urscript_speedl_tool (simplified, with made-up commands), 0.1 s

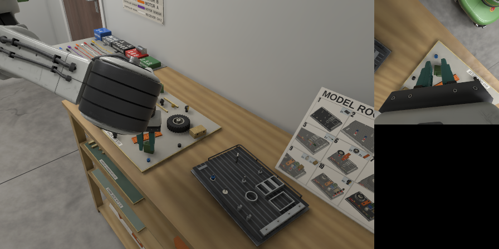R -111 565 633, 0 100 -1, -100 0 -3, 24. Base. Camera 649, 2 60 80, 100 -3 0

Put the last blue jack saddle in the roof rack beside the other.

speedl(in_tool([-0.001, -0.001, 0.063, 0.00, 0.00, 0.00]), a=5)
rq_move(189)
set_base([0.000, 0.000, 0.00])
